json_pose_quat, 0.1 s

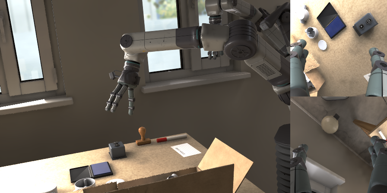R 489 31 1147, 0 0 -100, 0 100 0, 126, tips 0 -75 146, 12 74 147, -12 74 147. L 670 613 1025, 16 37 -92, 7 -93 -36, 126, tips 0 75 145, 12 -74 147, -12 -74 147. Camera -18 1584 1327, 50 -84 -22, -86 -49 -10
{"right": {"position": [0.489, 0.031, 1.147], "rotation": [0.001, 0.001, -1.000, 0.001], "gripper": 0.126, "thumb": [0.000, -0.075, 0.146], "index": [0.012, 0.074, 0.147], "middle": [-0.012, 0.074, 0.147]}, "left": {"position": [0.670, 0.613, 1.025], "rotation": [0.185, -0.979, -0.018, -0.087], "gripper": 0.126, "thumb": [0.000, 0.075, 0.145], "index": [0.012, -0.074, 0.147], "middle": [-0.012, -0.074, 0.147]}}

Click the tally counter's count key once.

{"right": {"rotation": [0.001, 0.001, -1.000, 0.000]}, "left": {"position": [0.694, 0.626, 1.001], "rotation": [0.202, -0.974, -0.018, -0.098]}}
